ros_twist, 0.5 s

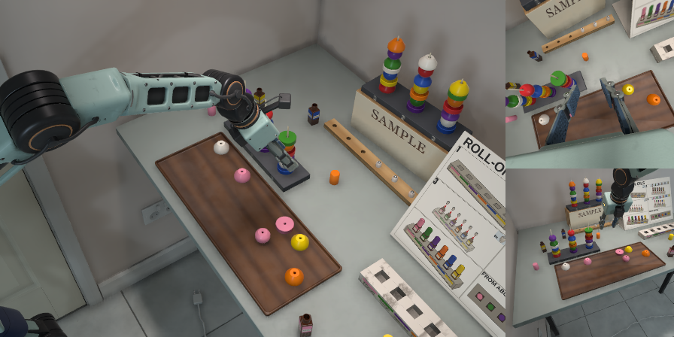R 757 -106 182, 49 -9 -87, -19 -98 0, 50. Camera 197 -749 1091, 39 53 -75, 80 -60 -1

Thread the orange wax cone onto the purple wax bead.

twist: {linear: {x: -0.112, y: -0.187, z: -0.103}, angular: {x: -0.01, y: 0.00, z: -0.47}}
gripper: {position: 0.050}
